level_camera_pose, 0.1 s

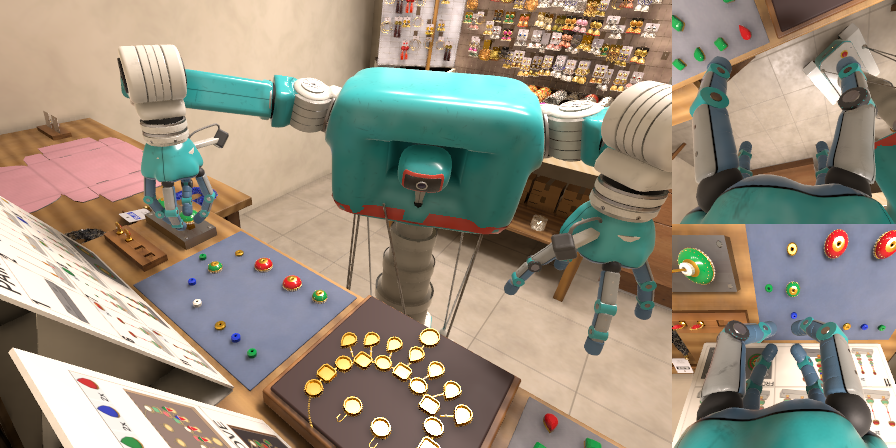R -231 314 516, 0 100 0, 9 0 -100, 27, tips 0 -20 123, 20 0 123, 0 20 123, -20 0 123. L 301 311 343, 0 100 0, -97 0 25, 126, tips 0 73 123, 73 0 123, 0 -73 123, -73 0 123. Base. Camera 431, 2 53 85, 100 -3 0
R442579379500600500509500400027t500500500i500500500m500500500r500500500 L575578336500600500403500525126t500500500i500500500m500500500r500500500 B500500500

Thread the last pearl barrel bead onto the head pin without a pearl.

R446588367500600499509499400027
